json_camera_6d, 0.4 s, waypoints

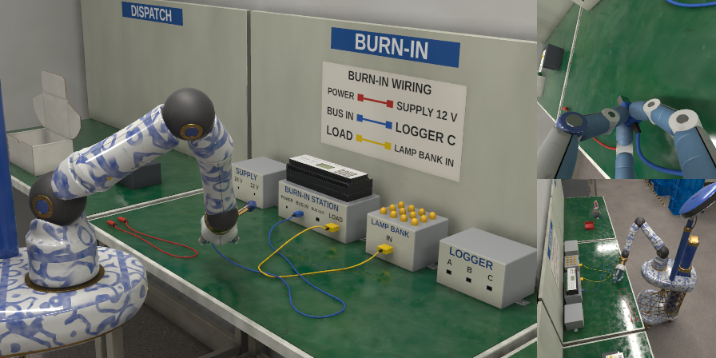R -126 139 1878, -10 25 96, 6 97 -25, 5, tips 0 -6 144, 12 5 145, -12 4 145. Base. Camera 1572, 0 -95 -30
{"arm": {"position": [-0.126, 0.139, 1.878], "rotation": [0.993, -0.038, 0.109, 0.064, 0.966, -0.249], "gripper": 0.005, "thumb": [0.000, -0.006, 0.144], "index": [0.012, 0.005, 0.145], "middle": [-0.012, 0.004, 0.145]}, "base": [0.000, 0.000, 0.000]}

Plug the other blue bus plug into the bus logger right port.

{"arm": {"position": [-0.125, 0.140, 1.877], "rotation": [0.993, -0.036, 0.109, 0.063, 0.967, -0.248], "gripper": 0.000, "thumb": [0.000, 0.004, 0.138], "index": [-0.009, -0.004, 0.132], "middle": [0.010, -0.003, 0.132]}, "base": [0.032, -0.071, 0.000]}
